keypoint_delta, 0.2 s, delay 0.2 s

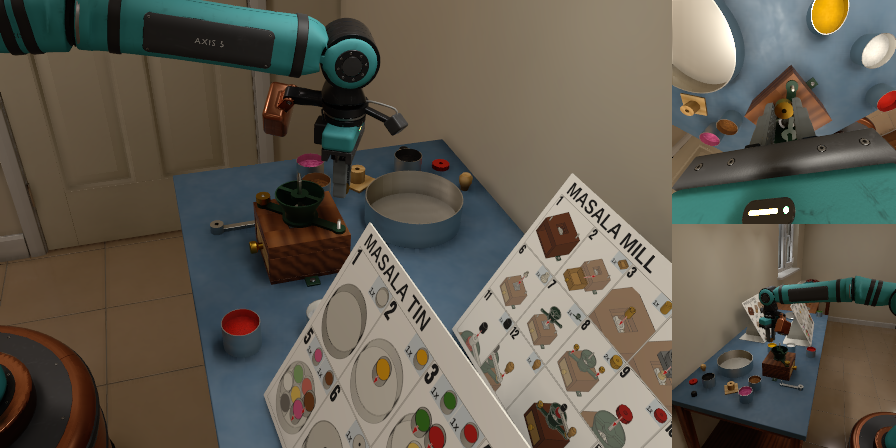R 14 586 929, -3 100 1, -22 0 -98, 24. Camera 747, 0 58 81, 100 -1 0

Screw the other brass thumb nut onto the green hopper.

R495530484500499475513499520
